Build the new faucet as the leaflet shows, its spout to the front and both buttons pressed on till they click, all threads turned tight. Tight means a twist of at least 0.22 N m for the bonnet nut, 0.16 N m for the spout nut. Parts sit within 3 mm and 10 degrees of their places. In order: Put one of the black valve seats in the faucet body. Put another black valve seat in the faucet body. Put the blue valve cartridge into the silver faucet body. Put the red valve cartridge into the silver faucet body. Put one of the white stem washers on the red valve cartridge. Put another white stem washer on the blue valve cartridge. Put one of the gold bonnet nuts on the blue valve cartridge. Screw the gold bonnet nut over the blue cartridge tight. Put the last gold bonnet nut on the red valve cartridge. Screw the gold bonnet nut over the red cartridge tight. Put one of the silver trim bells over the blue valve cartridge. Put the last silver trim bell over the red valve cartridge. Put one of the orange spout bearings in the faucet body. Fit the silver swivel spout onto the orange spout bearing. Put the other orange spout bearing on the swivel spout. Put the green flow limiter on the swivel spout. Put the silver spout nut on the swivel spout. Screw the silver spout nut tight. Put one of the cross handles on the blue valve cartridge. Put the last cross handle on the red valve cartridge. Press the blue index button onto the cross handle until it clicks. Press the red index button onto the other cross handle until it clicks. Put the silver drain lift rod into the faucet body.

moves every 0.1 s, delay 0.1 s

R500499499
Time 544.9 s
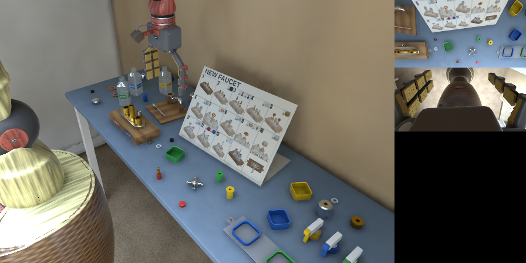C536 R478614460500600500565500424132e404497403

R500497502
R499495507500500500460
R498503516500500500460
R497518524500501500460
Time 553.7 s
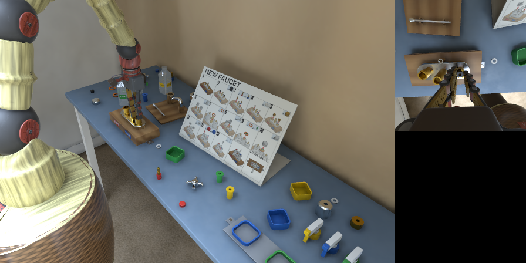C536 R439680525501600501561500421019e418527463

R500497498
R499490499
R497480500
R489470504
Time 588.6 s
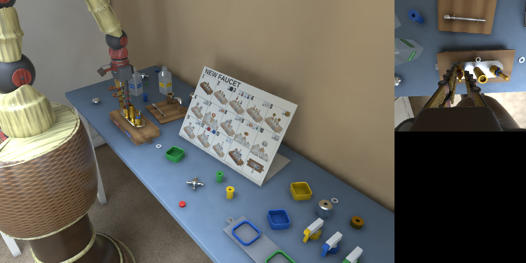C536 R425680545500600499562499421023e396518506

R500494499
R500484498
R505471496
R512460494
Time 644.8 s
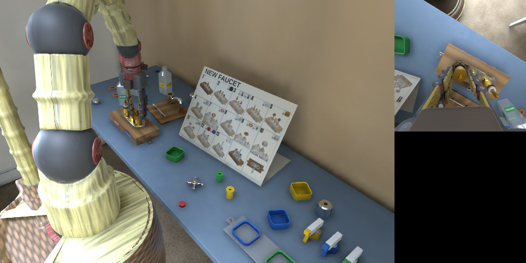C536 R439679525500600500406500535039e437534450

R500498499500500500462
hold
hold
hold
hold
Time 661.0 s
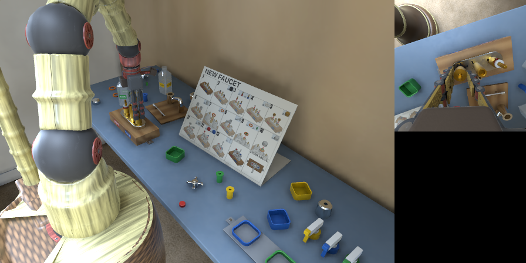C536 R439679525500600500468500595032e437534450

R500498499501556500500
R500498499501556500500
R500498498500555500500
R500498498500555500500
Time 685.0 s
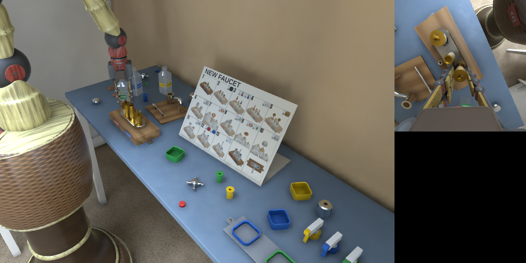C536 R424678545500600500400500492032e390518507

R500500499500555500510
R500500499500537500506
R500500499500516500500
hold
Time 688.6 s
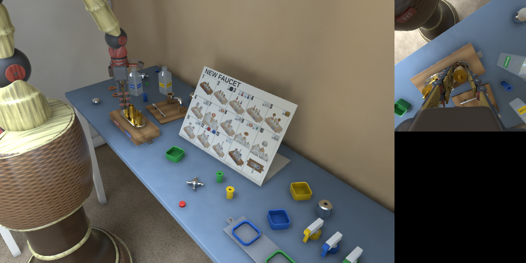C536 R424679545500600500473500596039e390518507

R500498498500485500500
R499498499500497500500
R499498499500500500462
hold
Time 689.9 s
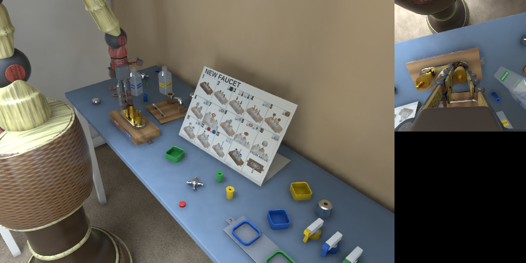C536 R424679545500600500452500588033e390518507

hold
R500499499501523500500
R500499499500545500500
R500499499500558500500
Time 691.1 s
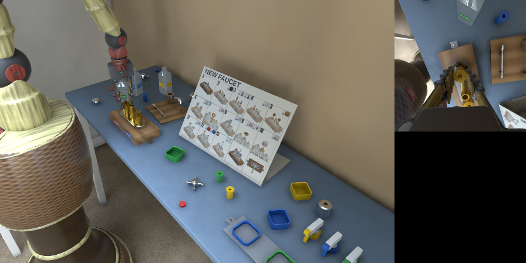C536 R424679545500600501594500534032e390518507

R499498498500560500500
R499498499500559501500
R499498499500559501500
R499498499500559500500
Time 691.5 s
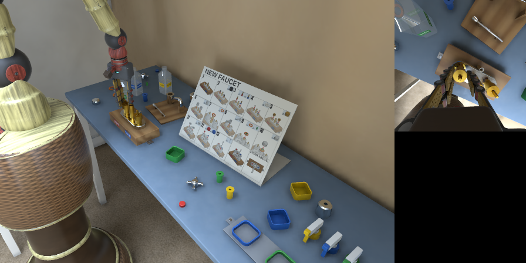C536 R424679545500600501589500454032e390518507

R499498499500559501500
R499498499500559501500
R499498499500559501500
R499498499500559500500
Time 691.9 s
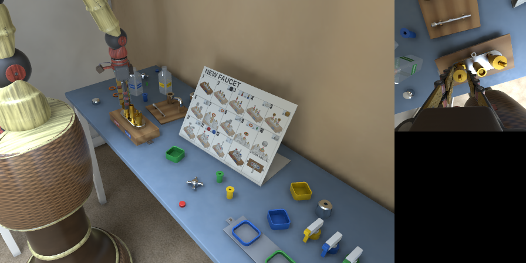C536 R424679545500600500527500404032e390518507

R499498499500560500500
R499498500500560500500
R499498500500559501500
R499498500500559500500
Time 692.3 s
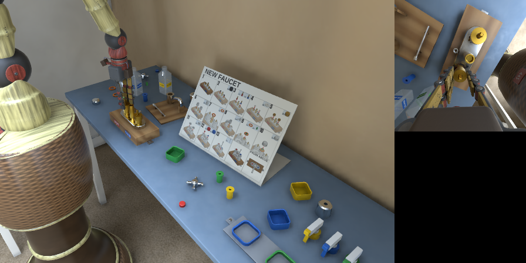C536 R424679545500600500447500415032e390518507

R499498500500559500500
R499498500500559500500
R500498500500559501500
R500498500500560500500
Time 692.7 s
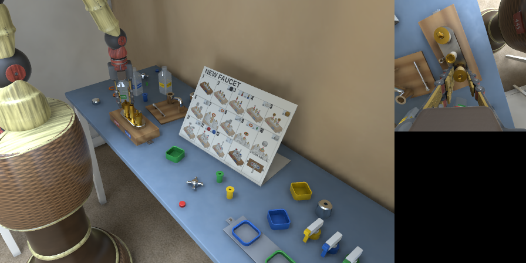C536 R424679545500600500402500480032e390518508

R500497500500556500510
R500497499501537500506
hold
hold
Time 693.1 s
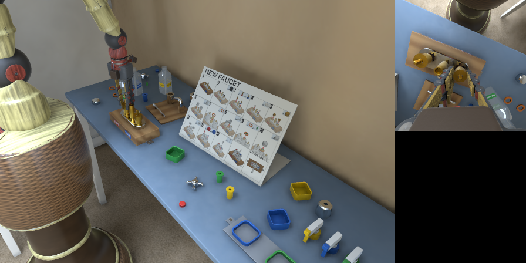C536 R424679545500600500413500549032e390518508

hold
R500498499
R500499499500496500500
R500499499500477500500
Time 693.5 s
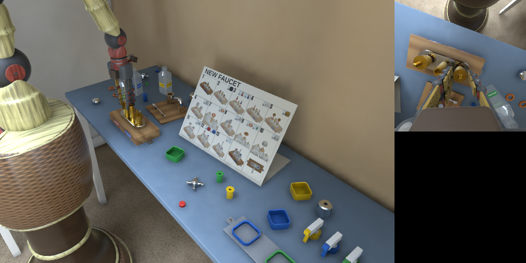C536 R424679545500600501414500551039e390517507

R500499499500456500500
R500499499500444500500
R500498499500441500500
R500498498500441500500
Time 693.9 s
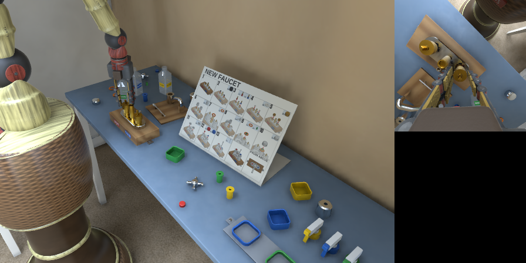C536 R424679545500600500400500504039e390518508

R500498498500441500500
R499499498500441500500
R500499499500441501500
R500499499500441501500
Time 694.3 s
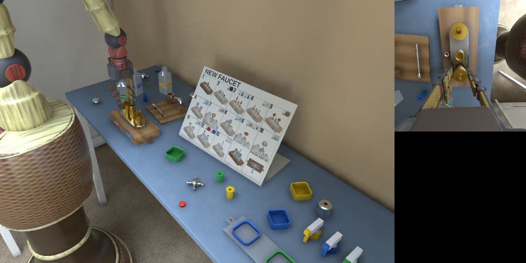C536 R424679545500600500429500430039e390517508

R500498499501441500500
R499498498501440500500
R500498498500440500500
R500499499500441500500
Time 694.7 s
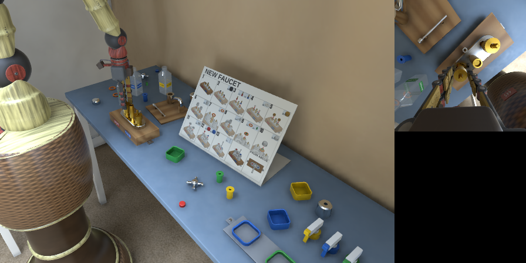C536 R424679545500600500503500400039e390517507

R500499499500441500500
R500499499500441500500
R500498498501441500500
R500498499501441500500
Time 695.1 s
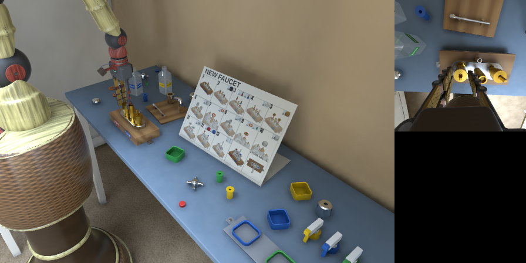C536 R424679545500600500576500435039e390518508

R500498498500441500500
R500499499500441500500
R500499499500441500500
R500499499501441500500
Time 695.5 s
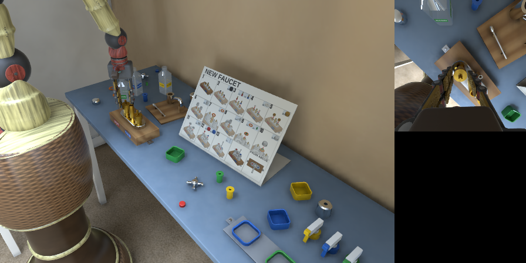C536 R424679545500600500599500511039e390518508

R500498498501440500500
R499498498500440500500
R499498499500441500500
R500499499500441500500
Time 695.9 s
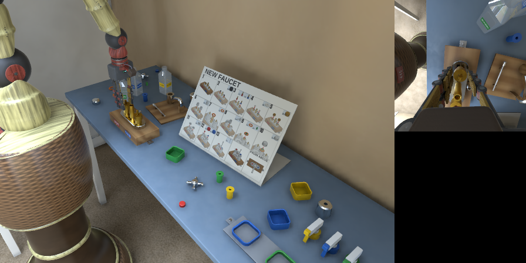C536 R424679545499600500559500580039e390518507

R500499499501441500500
R500499498501441500500
R499498498501445500500
R500498498500463500500
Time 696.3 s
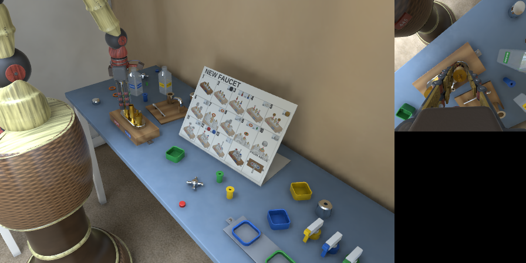C536 R424679545499600500482500598039e390518507

hold
R500499499
R499499499500500500462
hold
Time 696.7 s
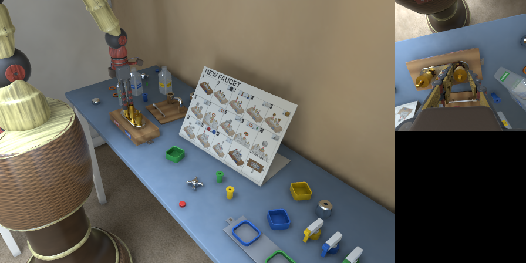C536 R424679545499600500451500587039e390518507

hold
hold
hold
hold
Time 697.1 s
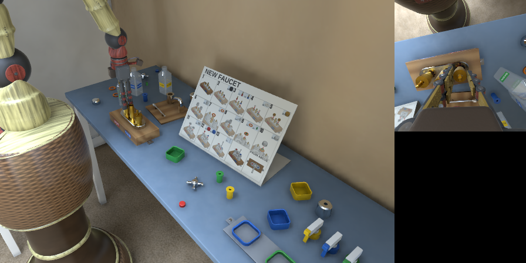C536 R424679545500600500451500587033e390518507

hold
hold
hold
hold
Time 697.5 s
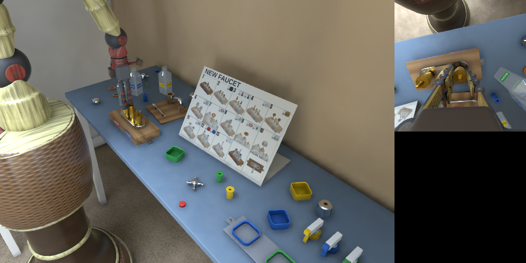C536 R424679545499600500451500587033e390518507

R500499499501523500500
R500499499500546500500
R500499499500559500500
R500499499500559500500
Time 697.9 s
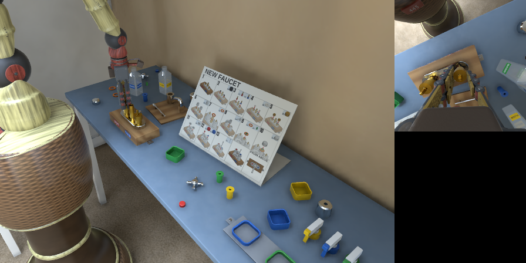C536 R424679545500600500479500598032e390518507

R500499499500559500500
R500498499500559500500
R500498498500559500500
R500498498500559500500
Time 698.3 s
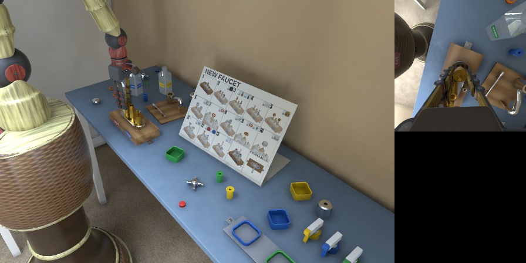C536 R424679545500600500557500582032e390518507

R500498498500560500500
R499498498499560500500
R499498498499559500500
R499498498500559500500
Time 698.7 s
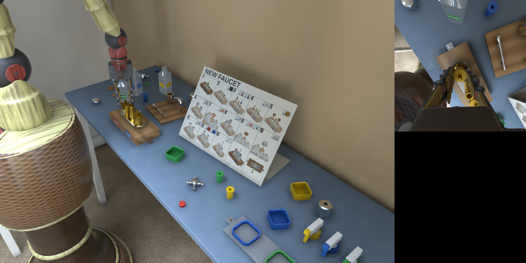C536 R424679545500600500599500514032e390518507

R499498498500560500500
R499498498500560500500
R499498499500559500500
R499498499500559500500
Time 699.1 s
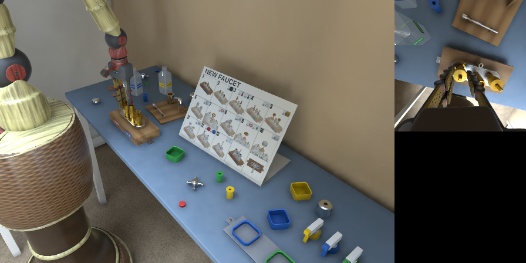C536 R424679545500600500577500437032e390518508

R499498499500559500500
R499498499500560500500
R499498499500560500500
R499498499500559500500
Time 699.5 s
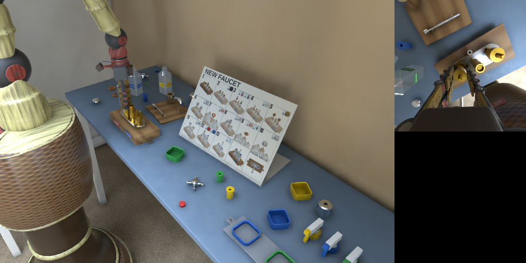C536 R424679545500600500506500400032e390518508

R499498499500559500500
R499498500500559500500
R499498500500560500500
R499498500500560500500
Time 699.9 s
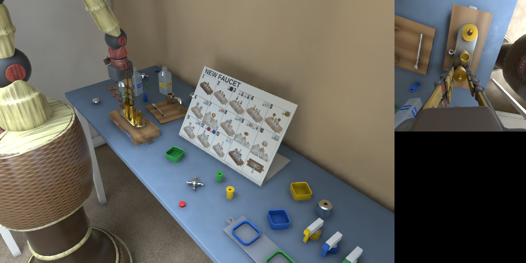C536 R424679545500600500424500435032e390518508

R499498500500559500500
R500497500500559500500
R500497500500559500500
R500497500501556500510
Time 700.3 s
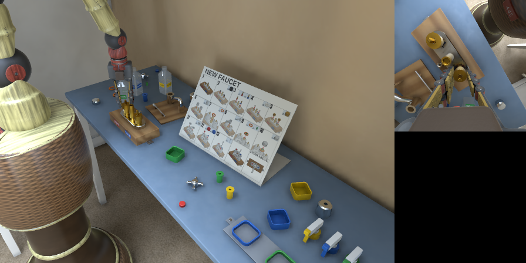C536 R424679545500600500400500501032e390518508

R500497500501537500506
hold
hold
R500498499500500500500
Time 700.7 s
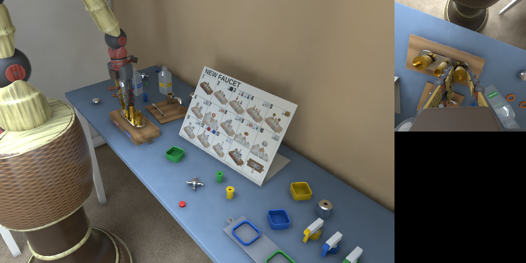C536 R424679545500600500414500552033e390518508

hold
R500499498500496500500
R500498499500477500500
R500498499500456500500
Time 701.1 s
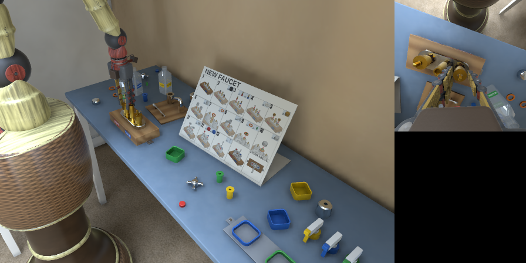C536 R424679545500600500414500550039e390518508

R500498499500444500500
R500499498500441500500
R499499498500441501500
R499499498500441501500
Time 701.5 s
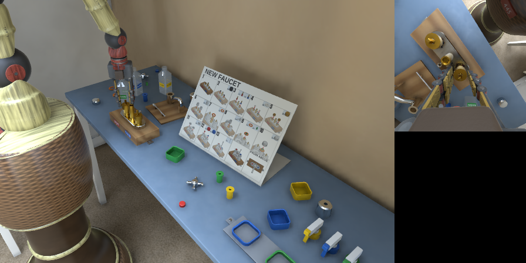C536 R424679545500600500401500484039e390518508

R500498499501441500500
R500498499501440500500
R500498498500440500500
R500499498500441500500
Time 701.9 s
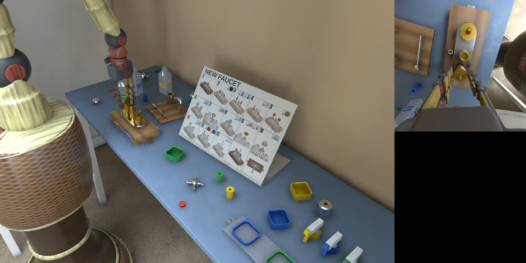C536 R424679545500600500444500417039e390517507

R500499499500441500500
R500499499500441500500
R500498499500441500500
R500498498501441500500
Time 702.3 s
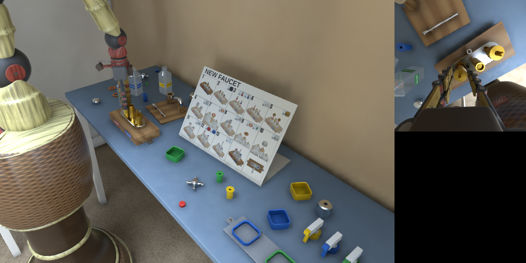C536 R424679545500600500523500403039e390518508

R500498498501441500500
R500499499500441500500
R500499499500440500500
R500499499500440500500
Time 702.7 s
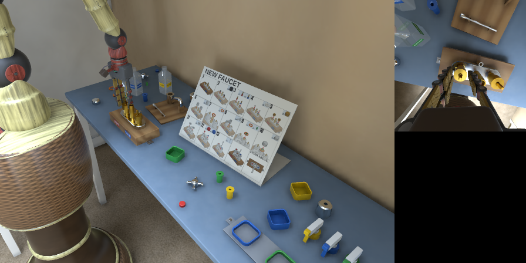C536 R424679545500600500587500451039e390517507

R500498499500441500500
R500498499500441500500
R500498499500441500500
R499499498501441500500
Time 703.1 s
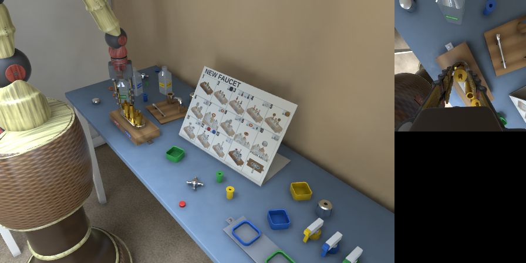C536 R424679545500600500595500531039e390518508

R499499498501441500500
R500499498500441500500
R500498499500441500500
R500498499500441500500
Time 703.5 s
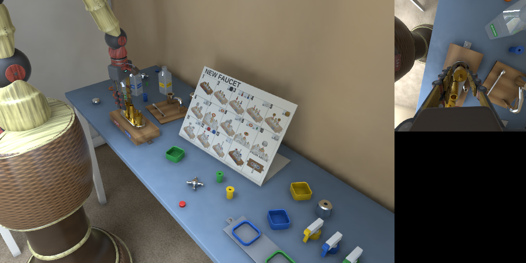C536 R424679545500600500543500590039e390518507

R500498499501441500500e499503499
R500499498501444500500
R499499498500463500500
hold
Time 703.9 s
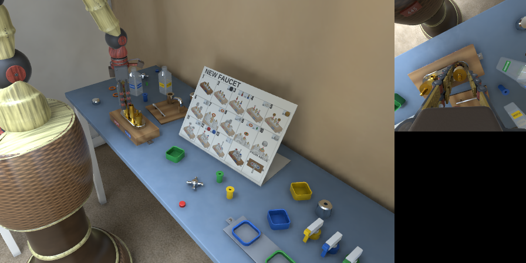C536 R424679545500600500464500593039e389518507

hold
R500499499501500500462
hold
hold
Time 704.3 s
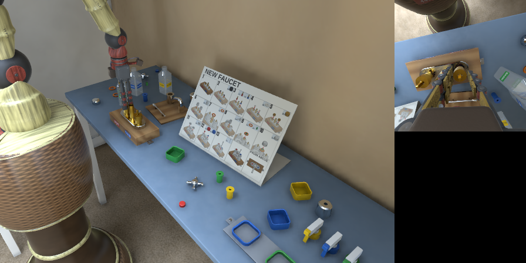C536 R424679545500600500452500588039e389518507

hold
hold
hold
hold
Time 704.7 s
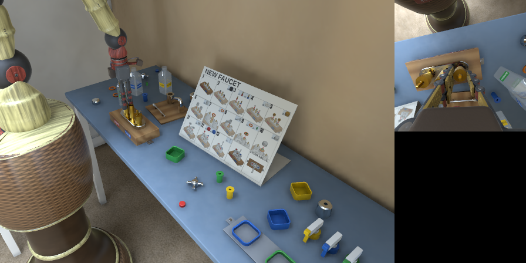C536 R424679545500600501452499588033e389518507

hold
hold
hold
R500499499500523500500
